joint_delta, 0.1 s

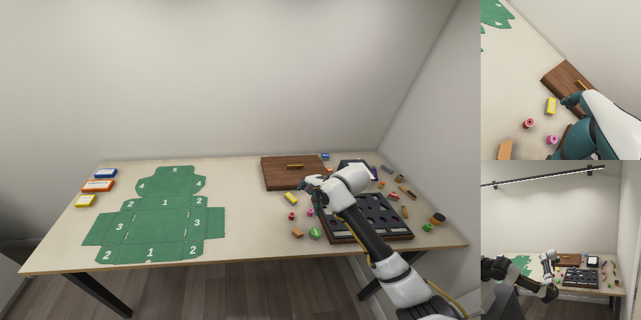R joints 5 40 114 34 -76 15, 462 -380 141, 0 1 -100, 100 0 0, 96, tips 15 -12 123, 23 106 124, 6 106 125, -10 40 66, -21 39 60. Torso joints 442. Base. Camera 74 -26 706, 75 -19 -63, -25 -97 0

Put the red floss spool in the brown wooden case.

R506467483476501479486t500512501i500485501m500488500r500500500l500499500 B500500500
